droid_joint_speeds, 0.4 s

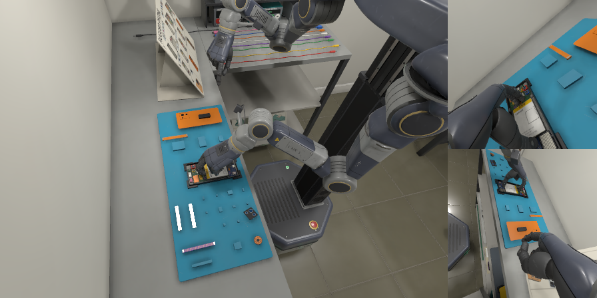R joints 90 43 -69 120 68 -104 -31, 334 -300 931, -14 -13 -98, 69 70 -19, 0, tips 33 78 94, 28 109 121, 5 40 64, -10 37 59, -22 38 55. L joints -34 8 5 106 -18 -81 27, 445 53 827, 0 0 -100, -100 -1 0, 73, tips 15 -2 124, 24 -90 125, 6 -90 125, -10 -43 56, -22 -42 51. Torso joints 576. Base. Camera 553 447 1518, -18 -55 -82, -97 24 5

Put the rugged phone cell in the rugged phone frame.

[0.00, 0.00, 0.00, 0.00, 0.00, 0.00, 0.00, 1.00, 0.000, 0.000, 0.000, 0.000, 0.000, 0.000, 0.000, 0.000, 0.000, 0.000, 0.000, 0.000, 0.000, 0.000, 0.000, 0.00, 0.03, 0.00, 0.03, 0.00, -0.05, -0.02, 0.21, 0.000, 0.000, 0.000, 0.000, 0.000, 0.000, 0.000, -0.003, 0.000, 0.000, 0.000, 0.000, 0.000, 0.000, 0.000, 0.000, 0.000, 0.000, 0.000]
